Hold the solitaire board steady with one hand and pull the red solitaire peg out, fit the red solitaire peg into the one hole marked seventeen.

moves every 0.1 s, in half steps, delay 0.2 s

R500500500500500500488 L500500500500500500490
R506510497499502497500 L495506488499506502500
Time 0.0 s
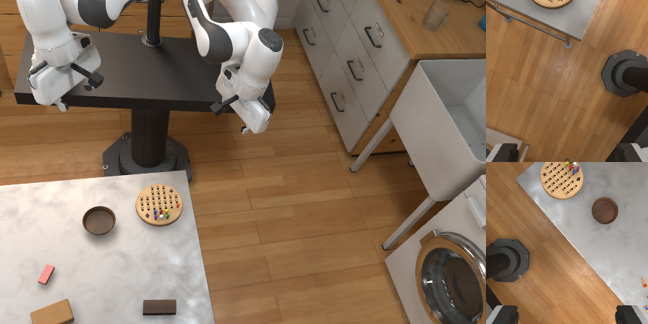C553 R436731452528594479454494412080e454709575 L541749467487598489440501580080e499699583

R516526491496504495477 L487516473499512506481
R528544481493506492500 L483526455499520511500
R538556479492506489489e513526509 L476534442496528512472
R543566475491508486500e516530508 L471538435494530515500
R545570474490508485488e514530507 L471538435493530517490
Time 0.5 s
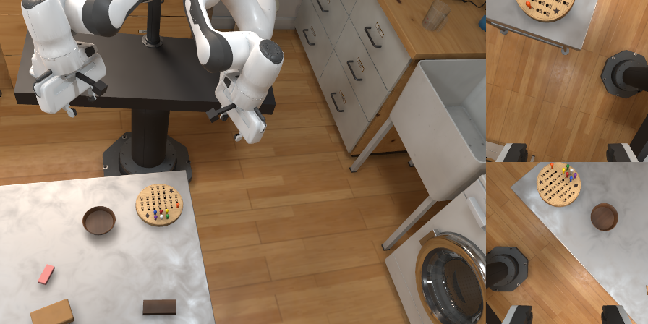C553 R441738449532591475450494413048e455711576 L538753460480598490450499586055e503696578

R546570472490508485500e512530507 L474536434492530516500
R544572471490510485489e512530504 L472536433490530515491
R544572471489510483500e512528502 L470538432490530515500
R546570472489508483488e512528499 L472538433489530517490
R547570471491508484500e513528493 L468540436487528516500
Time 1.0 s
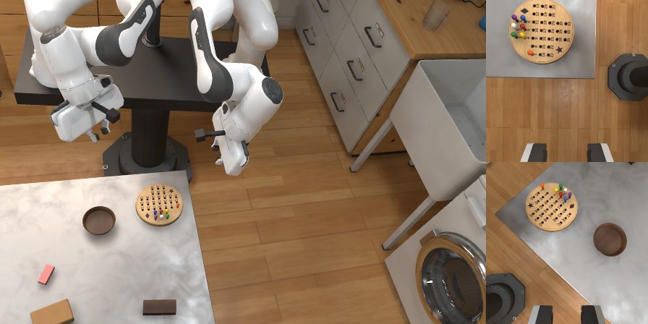C553 R453757442541584465443493418023e458719577 L530764442465593493478499597033e512694561

R549568467491508484489e511530488 L465540438486528518491
R548564464491508484500e512532481 L458542442486528518500
R550562461491508484500e511534479 L457544448484526517500
R551558459489508483500 L448544457484526517500
R552556457489508483500 L442544460484526517500
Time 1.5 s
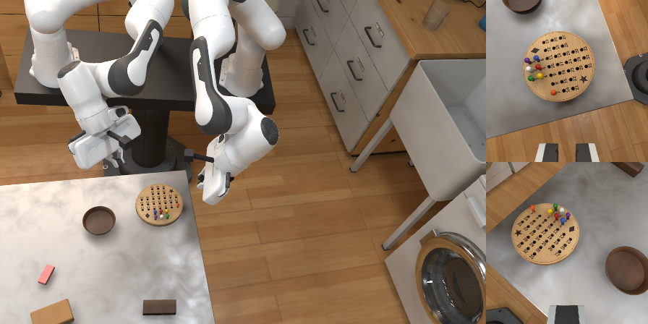C553 R468777432551573454435496424000e462729572 L519776424448585495507510599014e518703540

R549550458491508484500 L440544468483526518500
R546542461492506485500 L437542478483524518500
R539532464495504488500e501506464 L443536488485518515500
R532526469495502493500e498498465 L454528494490512511500
R524516476 L466520496493506505500
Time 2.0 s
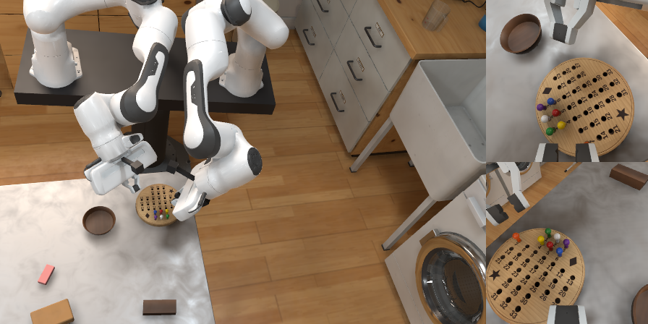C553 R479789422556563446431500428000e464735565 L504786417436577498526525593014e519711533

R517514484 L474516498
R509506491 L481510501500500500500
hold
hold
hold
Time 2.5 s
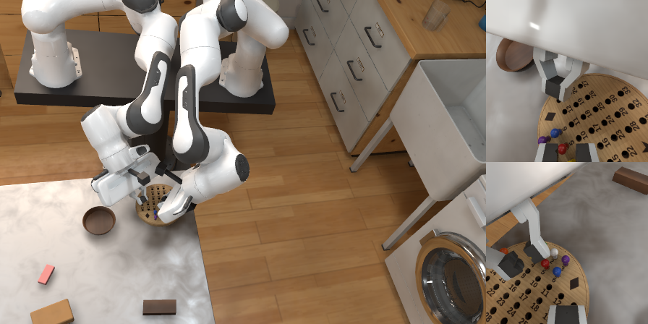C553 R484792417557560444430500428000e464737559 L496790417433574498529529591014e518715531

R501500498
R506508489 L499502497
R508516484 L498504495
R505522487 L498508495
R501520494e497496485 L497506496
R501516498e496486486 L497504496
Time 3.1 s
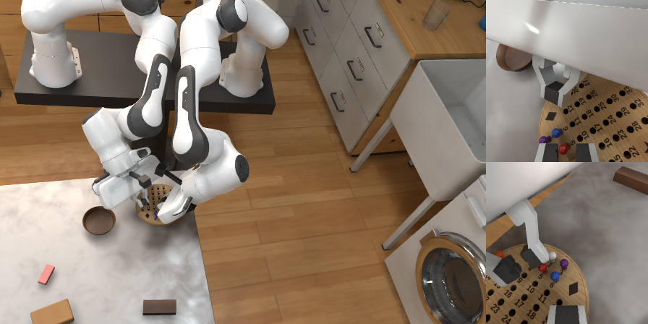C553 R485794415557560444430500428000e464738557 L496791416433574497529529591014e518716531

R501512498e497486489 L498504495
R500510500 Le506498497
R500508500 L499502497500498500500
R502510501
R502514501 L500502500
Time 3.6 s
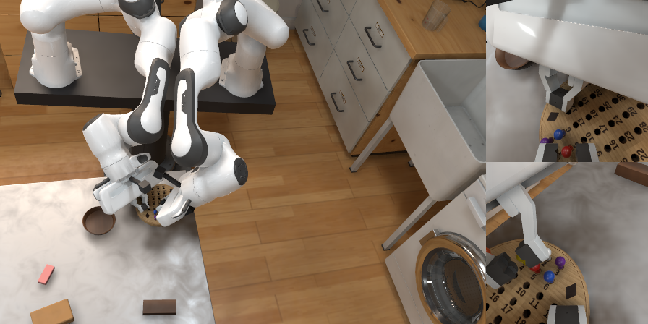C553 R485798414557560444430500428000e463736554 L496792415433574498529529591014e518717530

R502516501
hold
hold
L499508497
L500514496
L500516496
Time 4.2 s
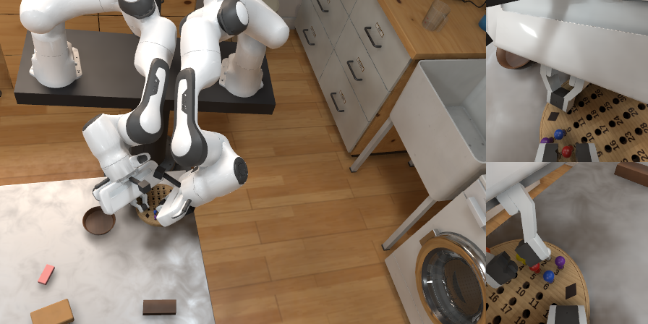C553 R485798414558560444430500428000e463736554 L496792415433574497528529591014e519717530

L498512495
L497510496
hold
L501502498
L500502500500500500486
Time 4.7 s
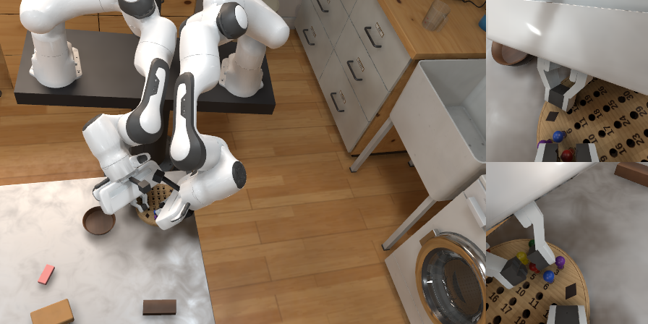C553 R485798414558560444430500428000e463736554 L495796414433574497529529591014e519719529

L500502500
hold
hold
hold
hold
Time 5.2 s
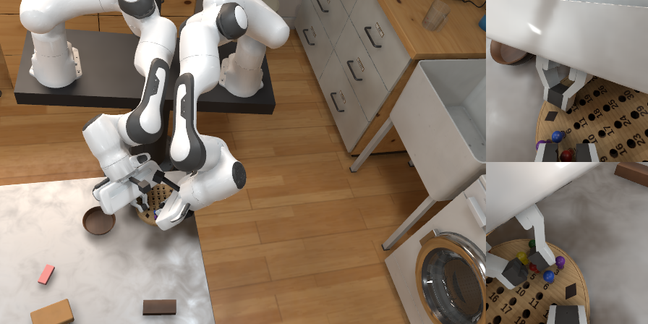C553 R485798414558560444430500428000e463736554 L496796414433574497528529591014e519719528

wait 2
L500498500
L500494500
L500488500
L500484500
L500482500
L500484500
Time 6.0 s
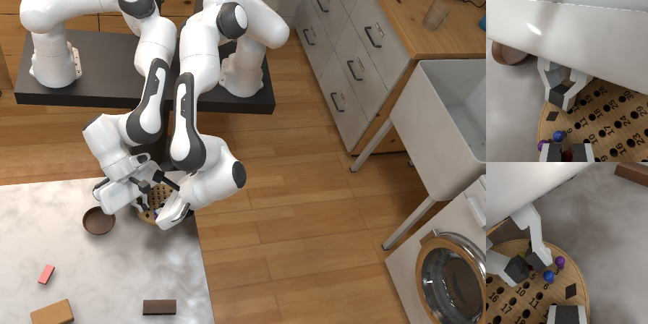C553 R485798414558560444430500428000e463736554 L496794414433574497528529591008e519718529

hold
hold
hold
hold
L499498506
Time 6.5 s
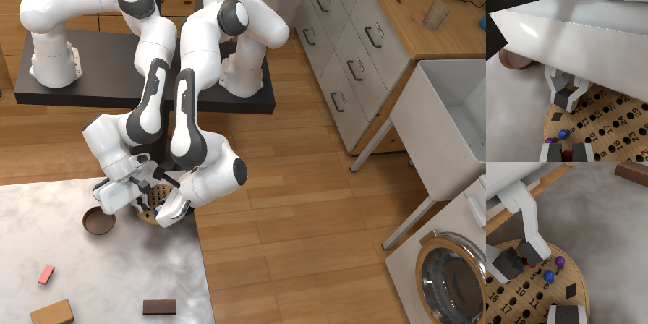C553 R485798414558560444430500428000e463736554 L495792414433574497528529591008e519717529

L496496516
L493496526
L493502530
L494504528
L496506520
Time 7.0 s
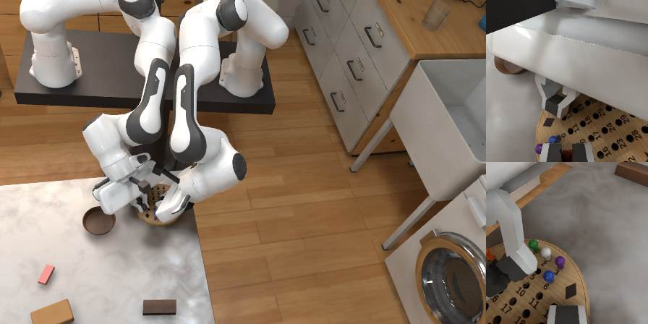C553 R485798414558560444430500428000e463736554 L495791418433574497528530591008e517715532

L497506510
L498508504
L499508502
L500508500
L501506498
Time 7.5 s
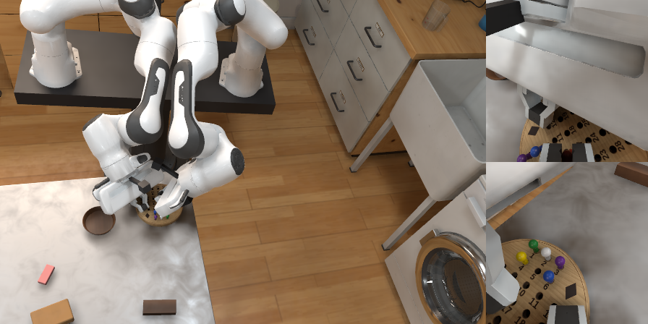C553 R485798414558560444430500428000e463736554 L494793422433574497528529591008e515712535

L501508498
hold
hold
hold
L500504500
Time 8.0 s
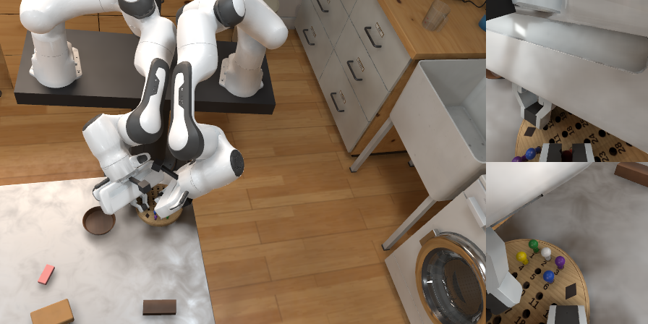C553 R485798414558560444430500428000e463736554 L494794422433574497528529591008e515713535

L501508498
L499512497
L498512499
L500512500
L500512500
L500510500
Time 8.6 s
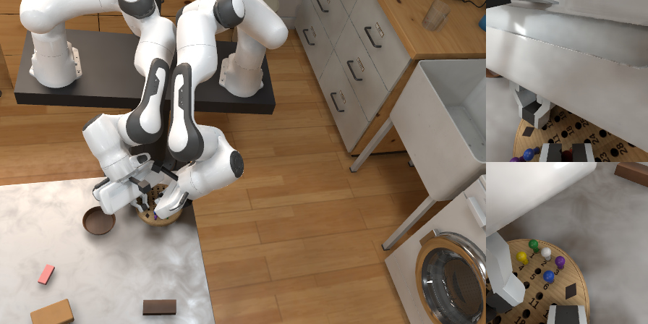C553 R485798414558560444430500428000e463736554 L494796422433574497528529591008e515714534

hold
hold
R502516501502498501500 L499506502
L499502502500500500510
L500502500500500500508
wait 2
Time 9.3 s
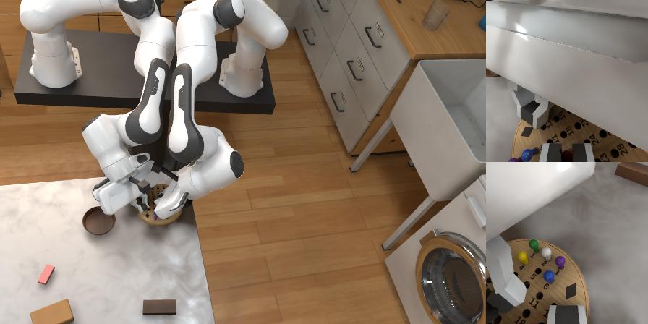C553 R485798414558559444431500428000e463736554 L494796422433574496528530591008e515714535

R502512501 L499498502
R501498503 L502484505
R497480505502500501540 L508466506500500500534
R485456515500500500540 L522450505
R474442524500500500540 L537444503
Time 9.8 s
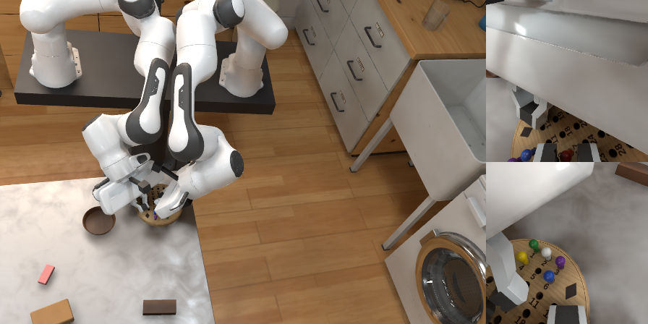C553 R485798414558560445431500428000e463736554 L494795423433574497528530591016e515713535

R465446531500500500540e494462537 L545446501
R467454532500500500540e494468537 L547454497
R472464528502500501540 L540464496
R478472520502500501540 L529472497
R487486511500500500520 L514484499
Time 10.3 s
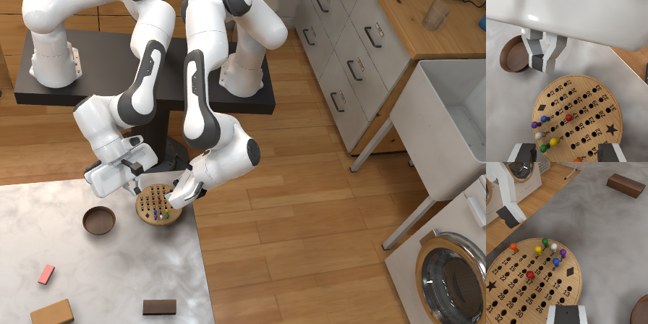C553 R478784421558560444431500428019e461725563 L505780423433574496528530591050e520705537

hold
hold
hold
hold
hold
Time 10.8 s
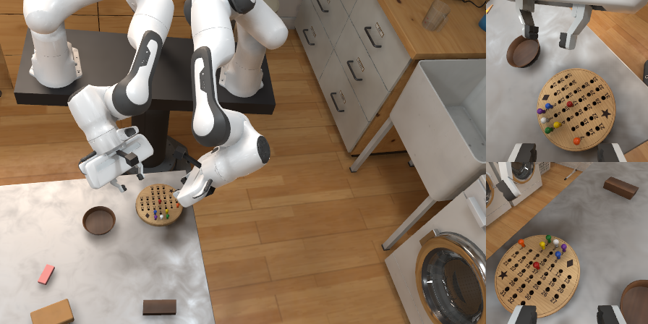C553 R475782424558560444431500428050e460723565 L507777423433574497528530591050e521704537

hold
hold
hold
hold
hold
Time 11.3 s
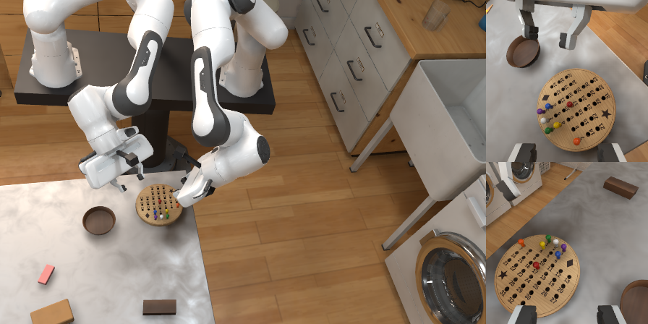C553 R475782424558560445431500428050e460723565 L507777423433574497528530591050e521704537

done
